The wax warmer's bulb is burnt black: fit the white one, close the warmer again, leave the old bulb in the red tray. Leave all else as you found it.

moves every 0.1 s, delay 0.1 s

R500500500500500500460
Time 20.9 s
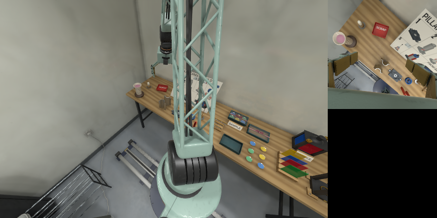C549 R504631454498598519600503493176e515460360

R496496501501510504460
R490491503502527511460
R484486504502540517460
R480485506501546520460
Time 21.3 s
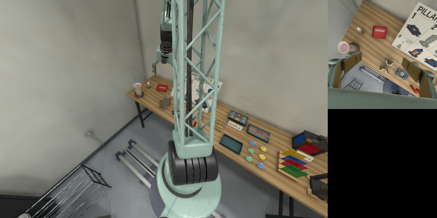C549 R502628455493597522594513468146e515459358

R477486507500549522465
R475488507499550523500
R474491507497550523500
R473494507495549524500
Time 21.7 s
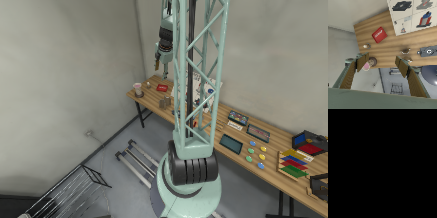C549 R492623458483594530542535416104e515456354

R473498506494548524500
R473502506492548524500
R473507505490547524500
R474511505488547525500
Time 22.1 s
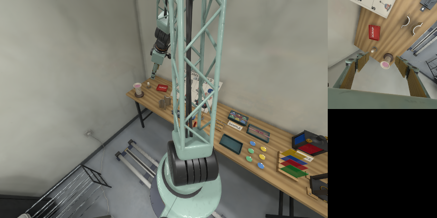C549 R481623460476590536465526410104e513456354

R476513505487547525500
R476514504486546525500
R478516503485545525500
R480518503484545525500
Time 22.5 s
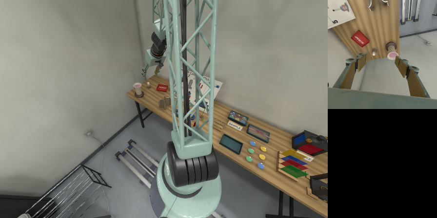C549 R471629462470588537412489454104e509460359

R481518503482545526500
R482520503481544527500
R483520503481543526500
R484520502481543526500
